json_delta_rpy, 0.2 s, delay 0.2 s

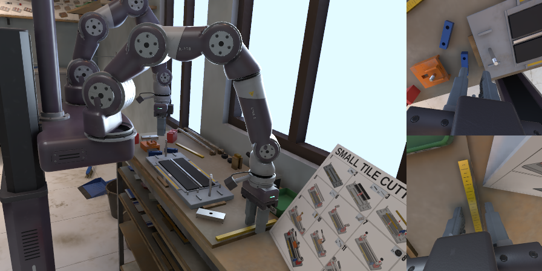R 386 -418 28, 0 0 -100, -2 -100 0, 34. L 342 146 128, 0 -1 -100, -51 -86 1, 22. Base. Camera -117 -946 497, 49 82 -30, 86 -50 6

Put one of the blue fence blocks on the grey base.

{"left": {"position": {"x": 0.0, "y": 2.5, "z": -7.6}, "rotation": {"roll": 0.0, "pitch": 0.1, "yaw": 0.7}}}
